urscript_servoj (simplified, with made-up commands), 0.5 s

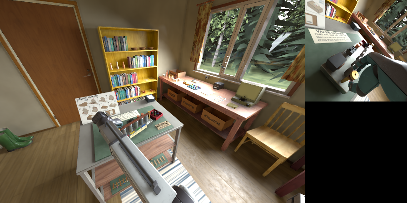R joints -5 97 120 -37 -89 77, 688 -46 167, 0 -1 -100, 28 -96 1, 37, tips 14 22 122, 24 74 123, 7 75 123, -8 30 74, -18 31 65. Torso joints 588. Base. Camera 24 115 797, 67 -54 -51, -63 -78 0
servoj([-0.0953, 1.6926, 0.120, -0.6374, -1.5567, 1.3506])
rq_move(152)
set_thumb([0.014, 0.022, 0.122])
set_index([0.024, 0.074, 0.123])
set_middle([0.007, 0.075, 0.123])
set_ring([-0.008, 0.030, 0.074])
set_little([-0.018, 0.031, 0.065])
set_torso([0.588])
set_base([0.000, 0.000, 0.0000])

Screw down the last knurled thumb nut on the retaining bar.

servoj([-0.0552, 1.6929, 0.119, -0.6002, -1.4341, 1.1759])
rq_move(185)
set_middle([0.007, 0.073, 0.123])
set_ring([-0.008, 0.031, 0.078])
set_little([-0.018, 0.032, 0.071])
set_base([0.000, 0.000, 0.0002])
